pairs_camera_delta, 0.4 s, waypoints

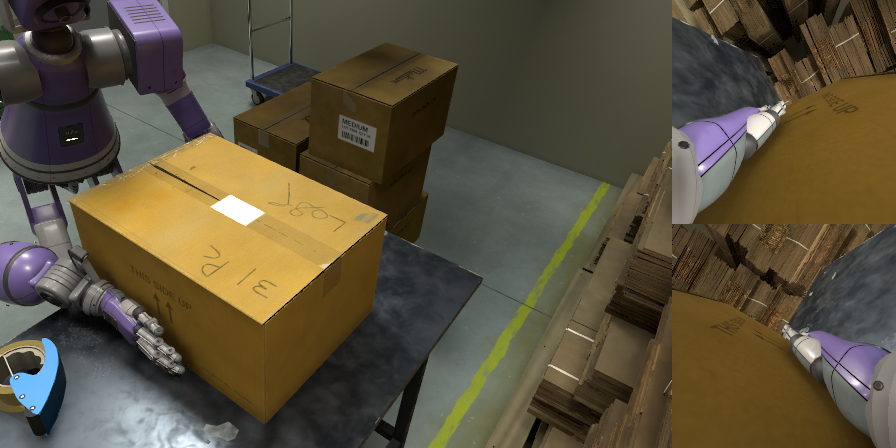R -269 154 947, 94 -10 33, 29 74 -60, 29, tips 55 104 74, 26 142 99, 5 153 102, -18 145 97. L -140 46 1098, -5 60 -80, -95 -28 -15, 30, tips 55 -104 74, 27 -144 97, 4 -154 102, -17 -145 98. Camera 788, 7 -79 -61

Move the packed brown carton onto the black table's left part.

R: position x=+3 y=-12 z=-5 rotation rx=-0.3 ry=+0.5 rz=-0.1 grip=-1 thumb thumb_x=+0 thumb_y=+0 thumb_z=+0 index index_x=+0 index_y=+1 index_z=-1 middle middle_x=+0 middle_y=+0 middle_z=+0 ring ring_x=+0 ring_y=+0 ring_z=+0 | L: position x=-4 y=-5 z=-17 rotation rx=+3.2 ry=-5.3 rz=-1.7 thumb thumb_x=+0 thumb_y=+0 thumb_z=+0 index index_x=+0 index_y=+0 index_z=+0
